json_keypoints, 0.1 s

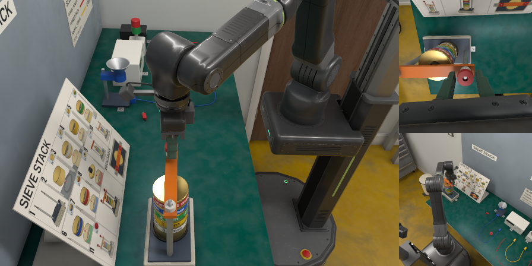R 497 368 1064, 0 0 -100, 8 -100 0, 37. Base. Camera 485 902 1602, -7 -73 -68, -100 3 6
{"arm": {"points": [497.3, 368.2, 1183.8, 494.9, 396.5, 1063.8, 499.6, 340.1, 1063.7]}, "base": [0.0, 0.0, 0.000]}

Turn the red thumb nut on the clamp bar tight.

{"arm": {"points": [497.6, 369.0, 1183.8, 492.3, 377.6, 1063.8, 502.5, 360.4, 1063.8]}, "base": [0.1, 0.1, 0.000]}
